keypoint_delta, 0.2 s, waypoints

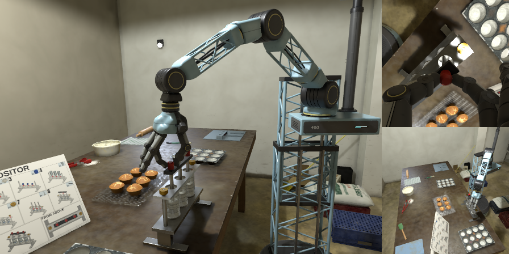R -79 286 820, -4 100 -2, -91 -5 -41, 17, tips 0 -20 174, 30 105 172, 0 20 177, -30 92 177. Base. Camera 566, -1 20 98, 100 3 0

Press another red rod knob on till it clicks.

R500495502488500494515502506t500513496i500496502m500479492r500498501 B500500500
